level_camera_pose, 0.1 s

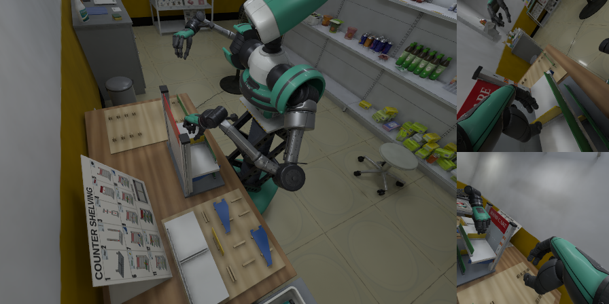R -185 492 1051, -12 85 -51, -48 -50 -72, 24, tips 15 27 124, 24 66 125, 6 66 125, -10 41 66, -21 39 60. L -92 643 653, -29 96 -4, 48 10 -87, 24, tips 15 -27 124, 24 -66 126, 6 -66 125, -10 -40 66, -21 -39 59. Base. Camera 1582, 7 75 66, 100 -9 0
R454623513488585449452450428024t500500500i500500500m500500500r500500500l500500500 L477661413471596496548510413024t500500500i500500500m500500500r500500500l500500500 B500500500

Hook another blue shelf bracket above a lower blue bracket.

R454623513488585449452450428023i499499500m500499500r500500499 L477659413471596496548510413025l500500499
